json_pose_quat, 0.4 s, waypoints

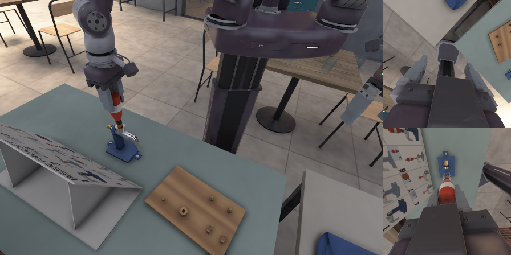R 213 -525 223, 0 0 -100, -89 46 0, 38. L 406 83 309, 0 0 -100, 0 -100 0, 94. Base. Camera 689 -393 583, -70 15 -70, 14 99 7
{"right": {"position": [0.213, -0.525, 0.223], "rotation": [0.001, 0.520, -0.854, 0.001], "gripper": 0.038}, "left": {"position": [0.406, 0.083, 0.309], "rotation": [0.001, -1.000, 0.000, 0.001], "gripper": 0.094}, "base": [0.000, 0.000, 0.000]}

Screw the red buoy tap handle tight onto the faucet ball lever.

{"right": {"position": [0.212, -0.525, 0.223], "rotation": [0.000, 0.508, -0.861, 0.000], "gripper": 0.028}, "left": {"rotation": [0.000, -1.000, 0.000, 0.001]}}
